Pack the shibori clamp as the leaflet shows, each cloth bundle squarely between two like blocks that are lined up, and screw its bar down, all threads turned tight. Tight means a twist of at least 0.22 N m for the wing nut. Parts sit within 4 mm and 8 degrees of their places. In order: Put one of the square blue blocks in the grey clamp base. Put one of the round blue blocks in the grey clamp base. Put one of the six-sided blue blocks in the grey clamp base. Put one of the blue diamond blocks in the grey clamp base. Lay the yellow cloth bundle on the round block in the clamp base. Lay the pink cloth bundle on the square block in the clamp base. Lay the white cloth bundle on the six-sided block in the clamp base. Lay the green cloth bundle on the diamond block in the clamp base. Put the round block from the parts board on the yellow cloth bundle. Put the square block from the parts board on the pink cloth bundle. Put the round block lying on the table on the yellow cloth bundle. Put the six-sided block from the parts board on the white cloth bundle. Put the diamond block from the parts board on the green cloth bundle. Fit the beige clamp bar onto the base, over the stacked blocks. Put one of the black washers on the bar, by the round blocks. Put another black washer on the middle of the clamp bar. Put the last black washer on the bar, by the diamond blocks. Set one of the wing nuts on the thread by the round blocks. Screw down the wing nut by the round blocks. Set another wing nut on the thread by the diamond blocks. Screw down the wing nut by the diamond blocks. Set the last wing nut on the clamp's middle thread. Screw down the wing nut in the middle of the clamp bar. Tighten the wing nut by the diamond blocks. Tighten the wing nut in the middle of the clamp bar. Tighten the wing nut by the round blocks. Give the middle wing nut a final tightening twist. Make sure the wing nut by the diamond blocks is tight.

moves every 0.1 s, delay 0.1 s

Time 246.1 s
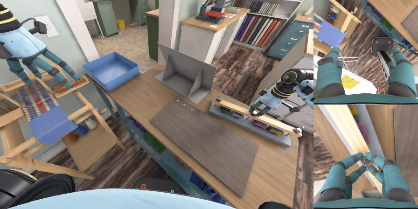C552 R632618334500600500416500445005t518487631i519508630m481514631r481493631e622561258 L419552318500600500600500490112t519566631i519434631m481434631r481566631e379531262

R500499499500499500500i500511501m500504500r500489500
Ri500504501
Rm500499500r500501501
Ri500499500r500501500
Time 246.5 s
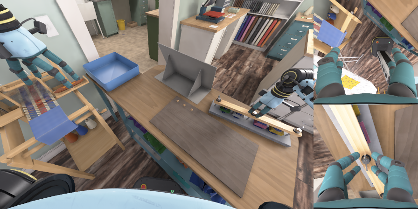C552 R632618334500600500418500442025t519480631i519521631m481521631r481479631e622561258 L419552318500600500600500490112t519566631i519434631m481434631r481566631e379531262

R499494498
R499484498
R497477500500497500500i500501500m500501500
R492475504500491500500
